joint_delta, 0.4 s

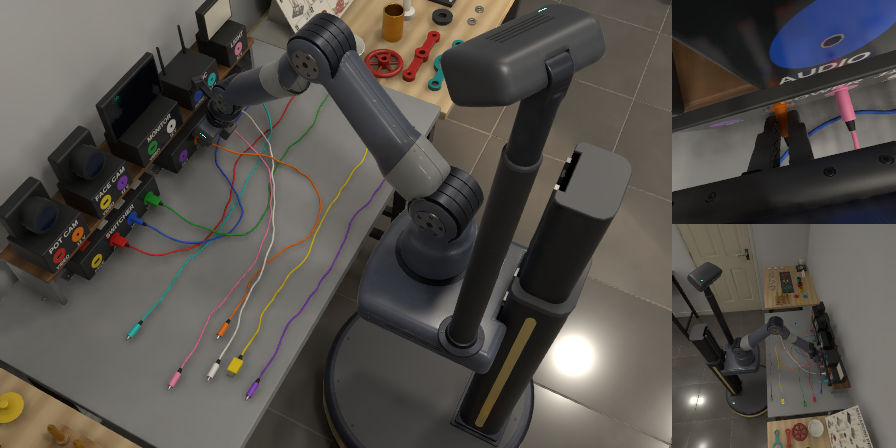R joints 7 54 77 10 21 -15, 674 -56 39, 47 1 -88, 1 -100 -1, 11. Torso joints 488. Base. Camera -122 783 1320, 26 -50 -83, -88 -47 0

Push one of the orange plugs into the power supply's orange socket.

R501494519516471483489 B501500500
